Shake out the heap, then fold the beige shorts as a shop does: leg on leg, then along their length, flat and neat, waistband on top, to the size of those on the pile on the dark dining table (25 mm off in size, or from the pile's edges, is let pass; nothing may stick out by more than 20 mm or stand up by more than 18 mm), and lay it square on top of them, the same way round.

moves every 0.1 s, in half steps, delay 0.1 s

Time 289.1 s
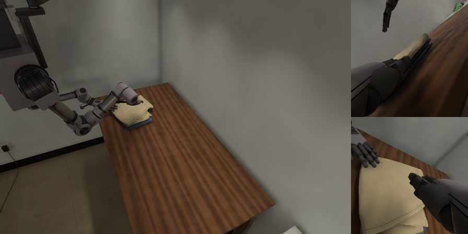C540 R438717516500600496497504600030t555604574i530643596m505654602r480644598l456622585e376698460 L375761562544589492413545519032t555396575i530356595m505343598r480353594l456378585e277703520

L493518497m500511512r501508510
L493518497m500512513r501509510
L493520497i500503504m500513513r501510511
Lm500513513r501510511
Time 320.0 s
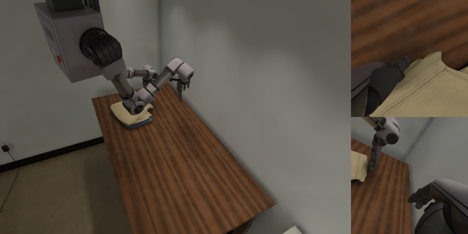C540 R514677517500600496497504600096t516488623i526606624m505606625r484606622l460602603e453658461 L442732582438562452451422462028t556396574i530359600m505347602r480355598l456377585e408650544

hold
hold
Li500500499
Li500500499
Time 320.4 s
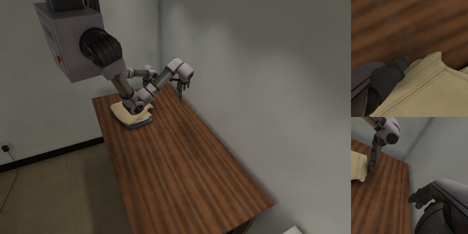C540 R514677517500600496497504600096t516488623i526606624m505606625r484606622l460602603e453658461 L442732582438562452451422462029t556396574i530358599m505347602r480355598l456377585e408650544

hold
Li500497496
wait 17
Li500501500
Li500497496
hold
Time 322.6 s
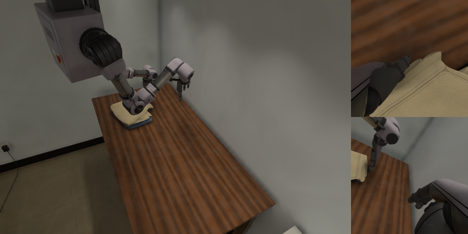C540 R514677517500600496497504600096t516488623i526606624m505606625r484606622l460602603e453658461 L442732582438562452451422462028t556396574i530360601m505347602r480355598l456377585e408650544

L501500497500496500500
L500500493500490500500
L501500490500486500500
L501502490498484501500
